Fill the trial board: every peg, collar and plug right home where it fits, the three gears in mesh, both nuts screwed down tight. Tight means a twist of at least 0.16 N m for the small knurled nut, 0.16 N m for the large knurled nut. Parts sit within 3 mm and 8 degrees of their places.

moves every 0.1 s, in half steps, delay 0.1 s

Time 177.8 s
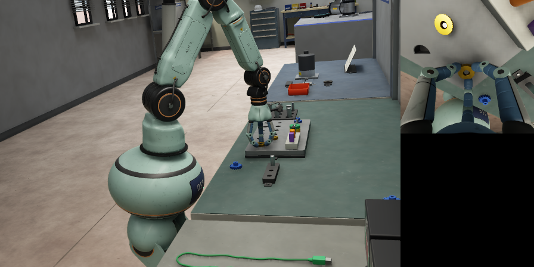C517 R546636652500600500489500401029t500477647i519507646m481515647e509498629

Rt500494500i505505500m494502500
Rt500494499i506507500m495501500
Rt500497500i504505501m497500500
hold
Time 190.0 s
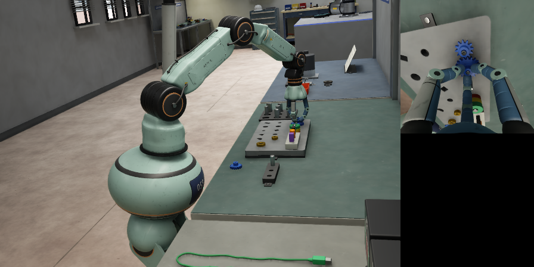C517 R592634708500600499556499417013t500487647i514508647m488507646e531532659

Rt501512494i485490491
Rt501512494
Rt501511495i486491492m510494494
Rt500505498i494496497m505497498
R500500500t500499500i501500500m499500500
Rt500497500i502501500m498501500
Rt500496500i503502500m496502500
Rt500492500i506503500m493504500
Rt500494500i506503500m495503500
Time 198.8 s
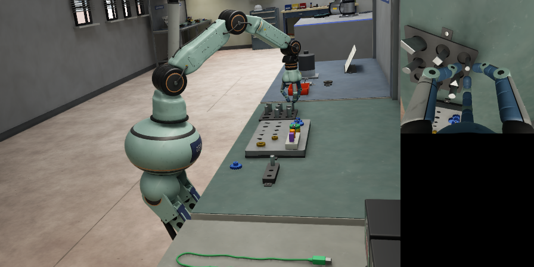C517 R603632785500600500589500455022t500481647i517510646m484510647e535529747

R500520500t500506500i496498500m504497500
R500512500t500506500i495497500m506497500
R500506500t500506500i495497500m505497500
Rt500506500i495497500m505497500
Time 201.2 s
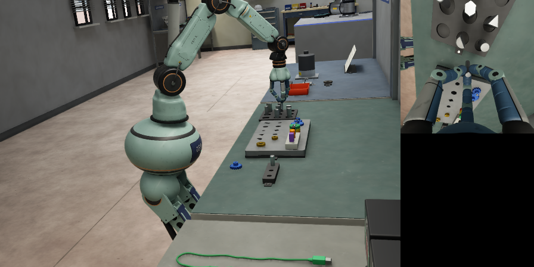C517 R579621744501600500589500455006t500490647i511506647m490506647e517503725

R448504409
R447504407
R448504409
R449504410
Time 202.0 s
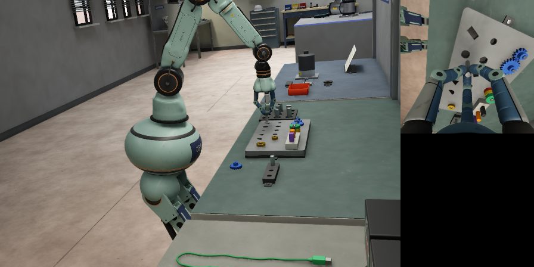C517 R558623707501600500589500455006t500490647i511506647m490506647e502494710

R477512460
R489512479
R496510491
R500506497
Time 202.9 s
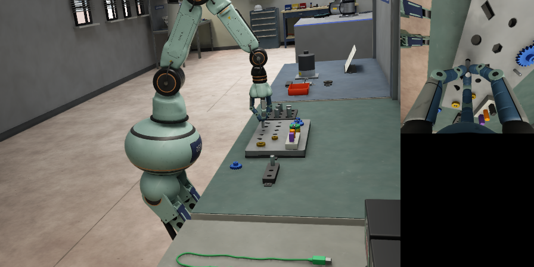C517 R555626701500600500589500455006t500490647i511506647m490506647e502494708

R500510497
R502510496
R502510499
R500510500t500511494i484492490m516492489
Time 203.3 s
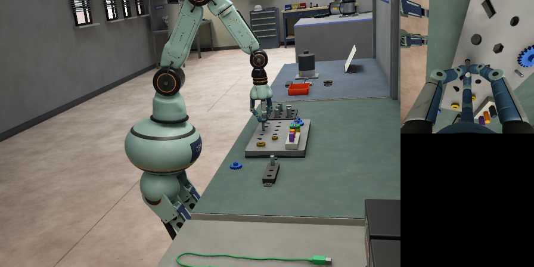C517 R555628701500600500589500455006t500490647i511506647m490506647e504495708

R500512500
R500512500
R500512500
R500510500
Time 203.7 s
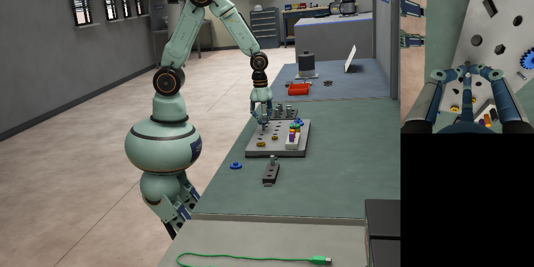C517 R555631701500600500589500455006t500491646i510506646m490506646e506496708

R500510500
R500512500
R500512500
R500510500
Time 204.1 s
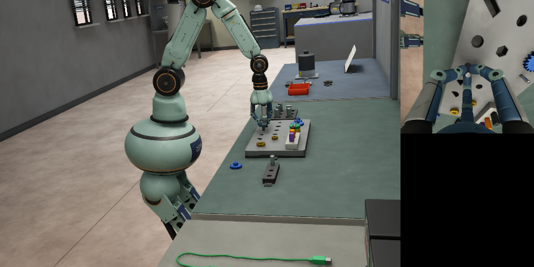C517 R555633701500600500589500455006t500490646i510506646m490506646e508497707

R500506500
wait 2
Rt500506497i491496495m509496495
Rt500501500i499500500m501500500
Rt500498500i502501500m498501500
Rt500496500i503502500m497502500
R500502500t500492500i506503500m494503500
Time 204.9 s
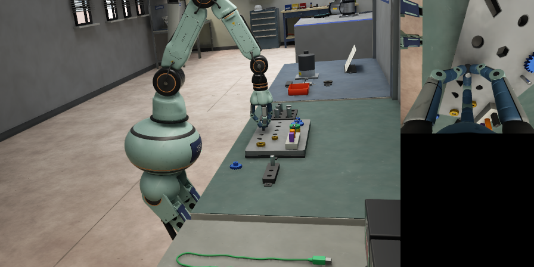C517 R555634701500600500589500455011t500488647i513508646m488507646e509498707

Rt500492500m494503500
Rt500495500i503501500m497502500
hold
hold
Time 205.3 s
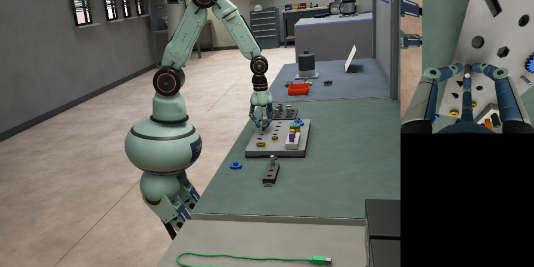C517 R555634701500600500589500455022t500481647i517509646m484510646e509498707

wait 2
R500498500
R500494500
R500482500
R499470498t500496500i503502500m497502500
R496458491
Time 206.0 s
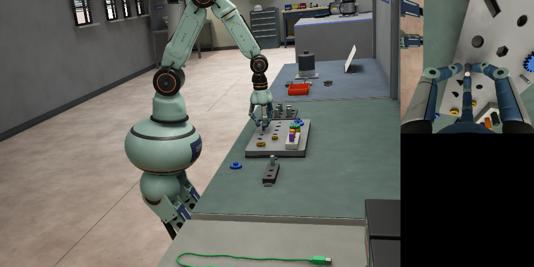C517 R555630701500600499590500455024t500480647i517510646m483510646e506496708

R491456482
R482468461500502500500
R474482439500504500500m499500500
R465498421501506502500
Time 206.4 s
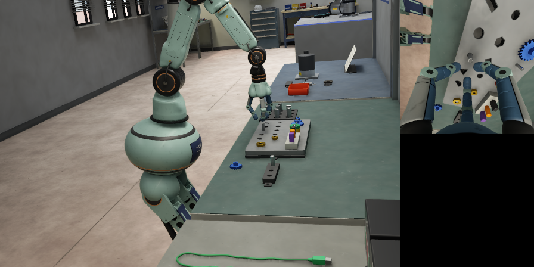C517 R552623695500600500589499455029t500477647i520511646m481511646e498492706

R460508412501506502500
R457512407500506500500
R457512407497506500500
R458514406498506501500
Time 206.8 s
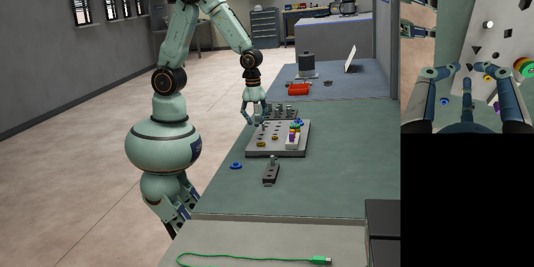C517 R543624675500600501587500451030t500477647i520511646m480511646e497493699

R458514406498506501500
R458514406498506501500
R457512404497506500500
R458512406497506500500
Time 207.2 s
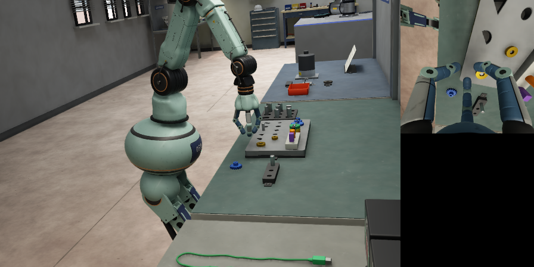C517 R534627655500600501585500447030t500477647i520511646m480511646e497495690

R458514406498506501500
R460514408498506501500
R459516410500506500500
R463518422
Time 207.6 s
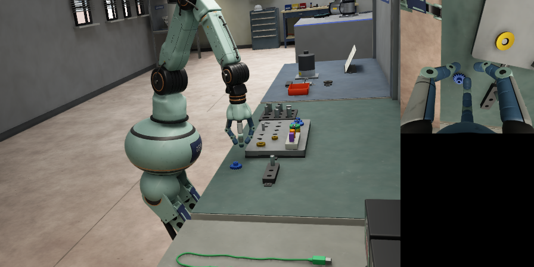C517 R524630634500600500582500443030t500477647i520511646m480511646e496500678

R471522436498504501500
R484522459
R493520480
R497512492
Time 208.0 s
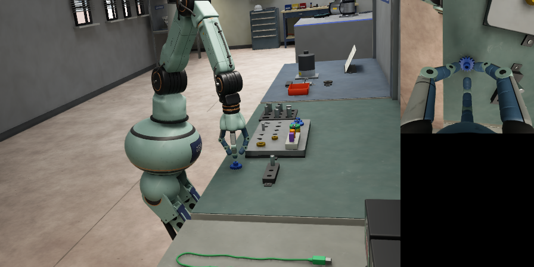C517 R519635622500600501581500441030t500477647i520511646m480511646e497504671

R499506498
hold
hold
hold
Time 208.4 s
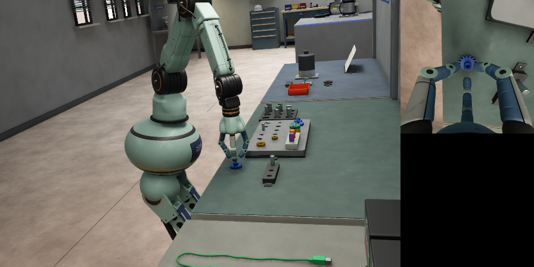C517 R519636622500600500581500441030t500477647i520511646m480511646e497504670

R500504500
R500508500
R500514500
R500518500
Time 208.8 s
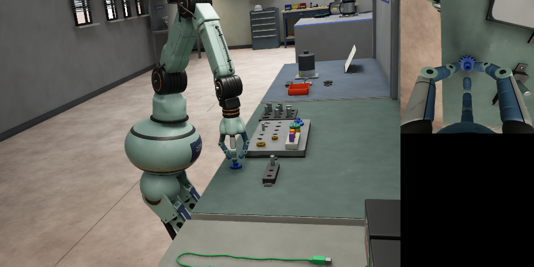C517 R519638622500600500581500441030t500477647i520511646m480511646e497505669

R500518500
R500516500t500505500i496498500m504498500
R500510500
R502504499t500505500i496498500m504498500
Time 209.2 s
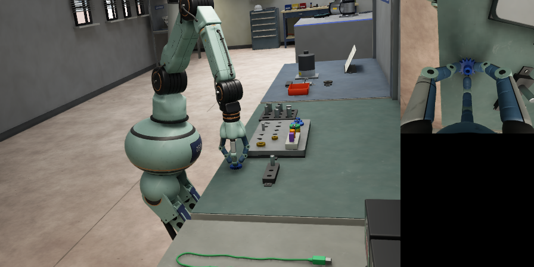C517 R519641622500600500581500441024t500480647i517510647m482510647e498507667

Rt500505500i496498500m504498500
Rt500505500i496498500m504498500
Rt500505500i496497500m504498500
Rt500501500i500499500m504497500
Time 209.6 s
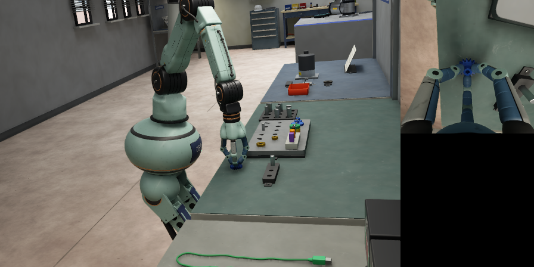C517 R519641622500600500581500441016t500485647i514508647m486508647e499507667

Rt500503498i496497498m504498498
Rt500507496i490494495m509495495
R500496500t500510495i487493493m511494493
R500482500t500508496i490495494m508495495
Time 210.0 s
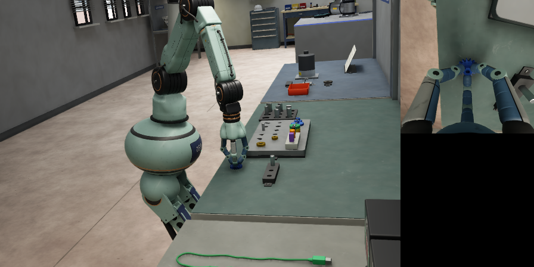C517 R519641622500600500581500441013t500486646i513508647m488507646e498507667

R502470503t500507497
R511462514i491495495
R522458526
R540464542500498500500
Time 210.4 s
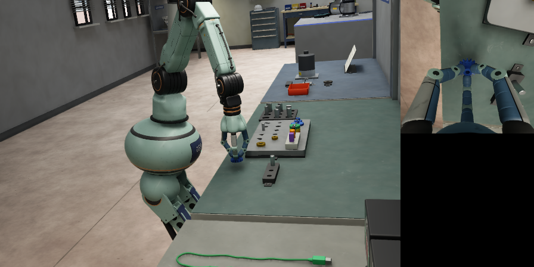C517 R522632626500600500581500441013t500486646i513508646m487507646e497502673

R557474557
R564482567500498500500
R569486573500496500500t500508496i491494495m510495495
R571488577
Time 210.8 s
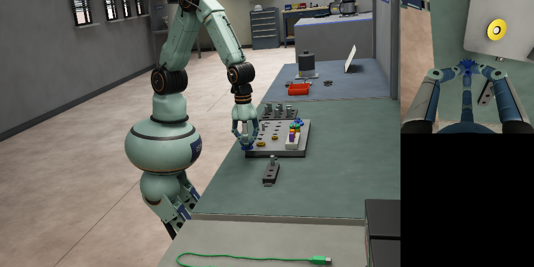C517 R535628639500600499582500443013t500486646i513508646m487507646e500499683

R571488577502498499500i490493495
R571486577502496499500t500509496i489493494m512494494
R570488575t500510495i487492493m513493493
R570488575
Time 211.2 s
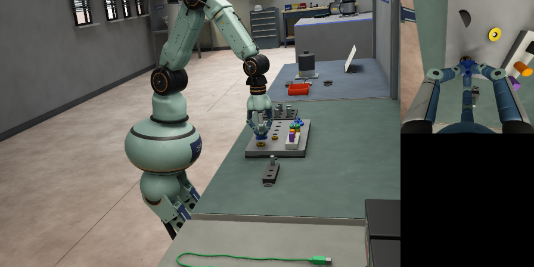C517 R551625655500600499583500445013t500486646i513508646m488507646e504498691

R571488574502498499500
R571488574502496499500
R571488577500496500500
R571488577500496500500
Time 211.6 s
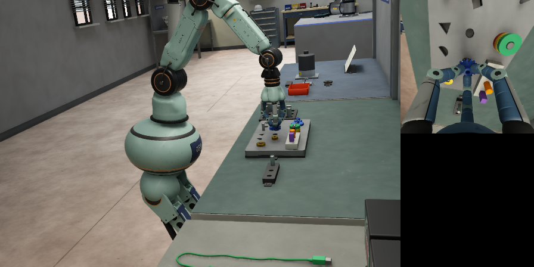C517 R566623672500600499584500446013t500486646i513508646m488507646e509500697

R571488577
R569490573502498499500
R566492570
R560500562502498499500
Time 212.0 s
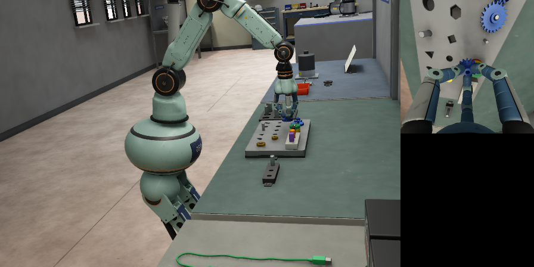C517 R582620688500600499585500448013t500486646i513508646m488507646e516503703

R548512549
R530520530502498499500
R515524516
R505518506
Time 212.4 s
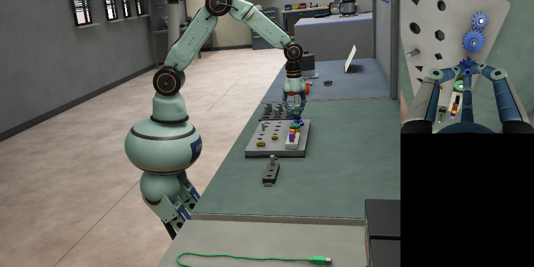C517 R589625696500600500586500449013t500486646i513508646m488507646e522507705

R501510502
hold
hold
hold
R499502498500498500500
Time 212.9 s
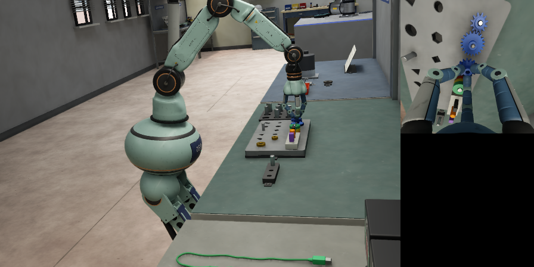C517 R589625696500600500586500449013t500486646i513508646m488507646e522508705

R499506498500494500500
R497508500
R498510501
R500512500
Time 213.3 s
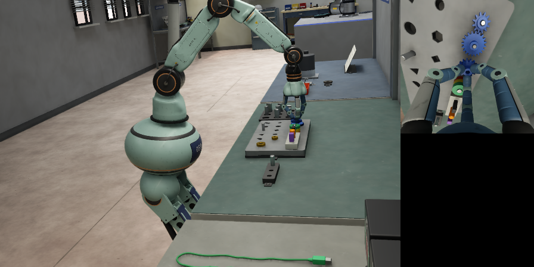C517 R589627696500600500587500451013t500486646i513508646m488507646e523508705

R500512500
R500510500
R500510500
R500512500
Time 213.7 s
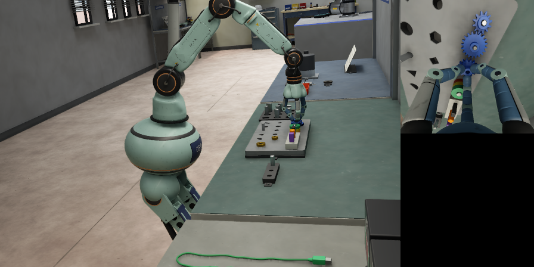C517 R589630696500600500587500451013t500486646i513508646m488507646e524509705

R500512500
R500512500
R500512500
R500510500
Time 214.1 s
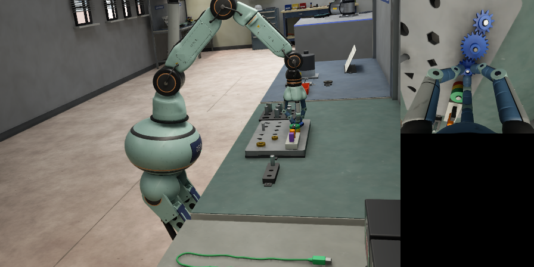C517 R589633696500600500587500451013t500486646i513508646m488507646e526511705

R500510500
R500510500
hold
hold
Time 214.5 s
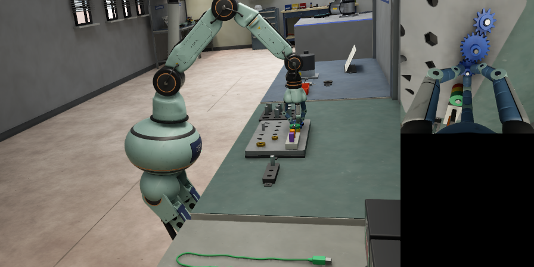C517 R589634696500600500587500451013t500486646i513508646m488507646e526511705

Rt500506498i492494496m508496496
R502500499t500501499i498499499m502499499
Rt500498500i501501500m499501500
Rt500497500i503502500m497502500
Rt500495500i505503500m495503500
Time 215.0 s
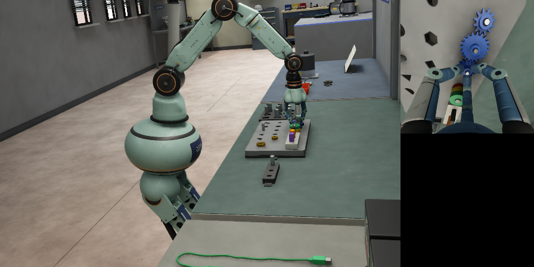C517 R589634696500600500587500451016t500484646i514508646m486508646e526511705

Rt500494500i505503500m495503500
Ri503502500
Rt500498500
R498498501
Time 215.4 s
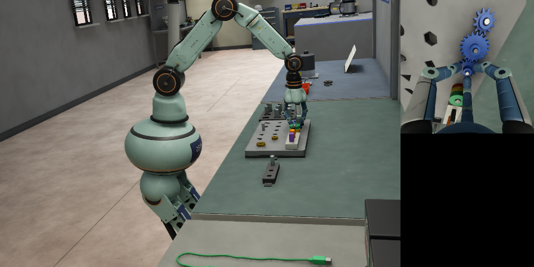C517 R589634696500600500587500451027t500478646i519511646m482511646e526511705

R500490500
R500476500
R498462497t500502499i498499499m502499499
R496450491t500505498i494496497m506496497
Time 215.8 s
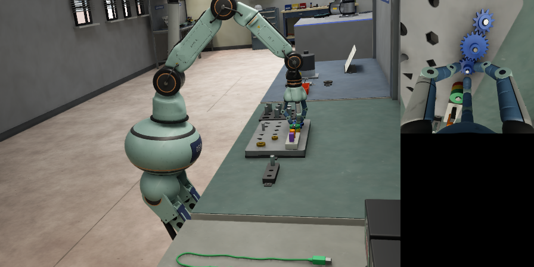C517 R589630696500600500587500451028t500478646i519511646m481511646e524509705

R490450477t500501500i498499500m501499500
R482462456t500504499i495497498m505497498
R472478433t500497501i503502502m497502502
R464490417
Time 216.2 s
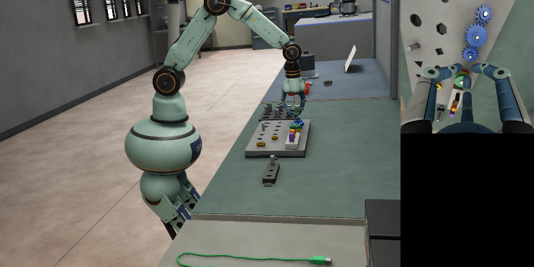C517 R585621687500600500587500451019t500482645i515509645m485508645e518504702

R461496409
R459500403t500499501
R459500403
R460500405
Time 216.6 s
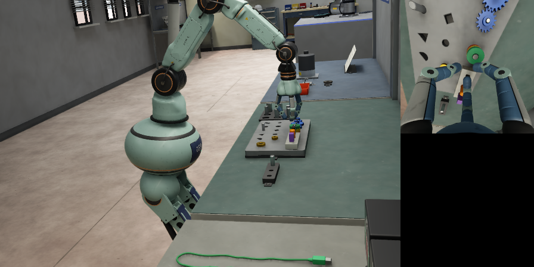C517 R577620669500600500587500451026t500478646i518511647m482510646e514503694

R459500403
R458502402
R459502403
R459500403
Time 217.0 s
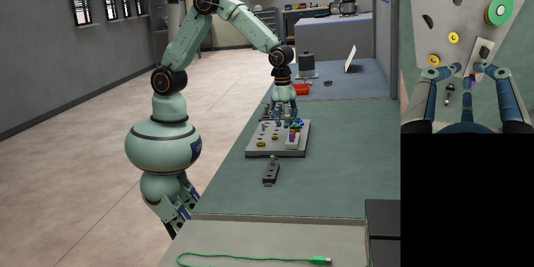C517 R567620647500600500587500451026t500479647i518511647m482510646e511505685

R460500405
R457500404
R459502403
R461504406
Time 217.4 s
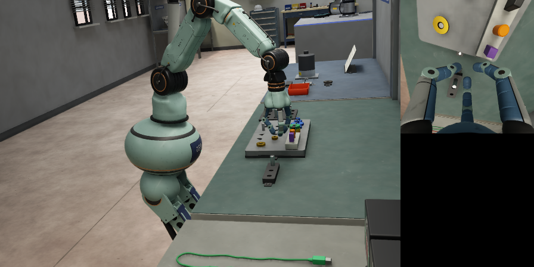C517 R557620624500600500587500451026t500479647i518511647m482510646e509508676

R466510416
R472520433
R480528455
R489532476
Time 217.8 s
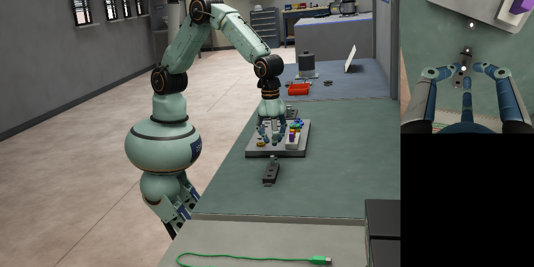C517 R551623609500600500587500451026t500479647i518511647m482510646e508513667

R494528489
R499516498
R500508500
hold
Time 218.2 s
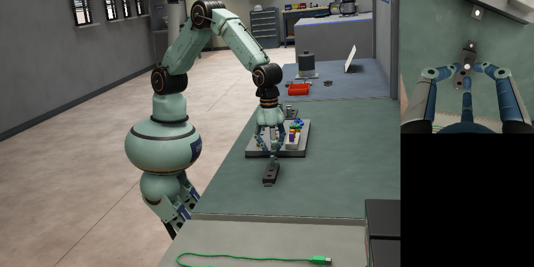C517 R550628607500600500587500451026t500479647i518511647m482510646e509515665

hold
hold
R500504500
R500508500
R499518498
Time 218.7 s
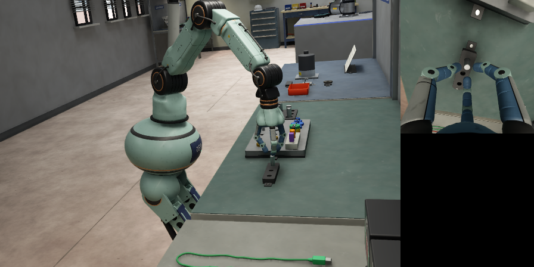C517 R550629607500600500587500451026t500479647i518511647m482510646e509516664

R499524498t500505500i496497500m504498500
R499526498
R500522500t500505500i496497500m504498500
R500512500t500505500i495498500m504498500
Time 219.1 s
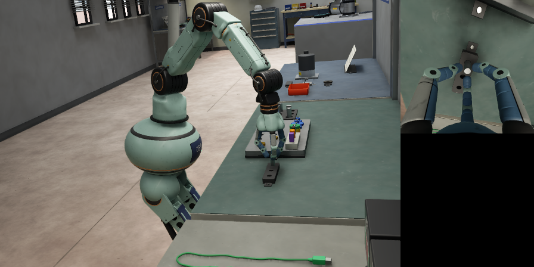C517 R549634607500600500587500451019t500483647i515508647m485509647e510518663

R500506500t500505500i495498500m504498500
Rt500505500i495497500m504497500
Rt500500499i500500499m504497500
Rt500504498i495497497m504498498
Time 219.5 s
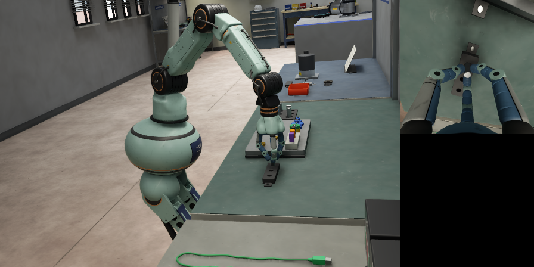C517 R550635607500600500587500451012t500487648i512507648m488507647e510518662

Rt500509495i489493493m509495494
Rt500510495i487493493m510495493
R500498500t500509496i488493494
R500492500
